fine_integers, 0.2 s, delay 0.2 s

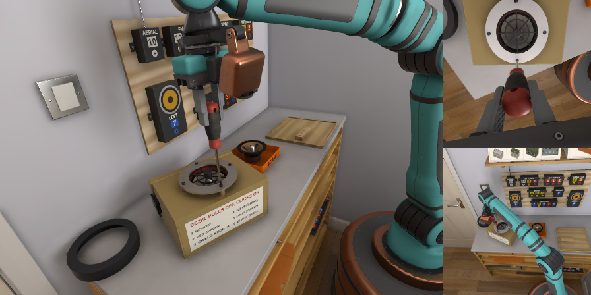R 606 432 1140, 0 0 -100, -36 -93 0, 30. Camera 377 824 1301, 43 -78 -46, -90 -43 -10
60614,43227,113994,30857,-5809,-19,3022

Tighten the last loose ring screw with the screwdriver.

60536,43112,113649,24736,-19342,-31,2111
